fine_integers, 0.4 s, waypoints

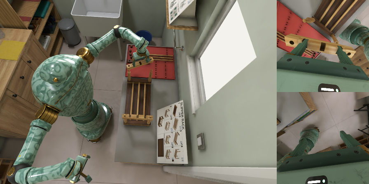R 404 -423 310, 0 0 -100, 0 -100 0, 110. L 457 378 298, 0 1 -100, -74 -67 0, 94. Base. Camera 660 -317 1297, -12 41 -90, 94 35 3
40360,-42344,30988,-31393,-11,50,11000,45656,37751,29843,-28706,12668,90,9412,0,0,0

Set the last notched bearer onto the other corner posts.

40353,-42370,30980,-31401,-10,33,11000,46291,36104,29930,-25865,17753,84,8408,-2,-1,-2
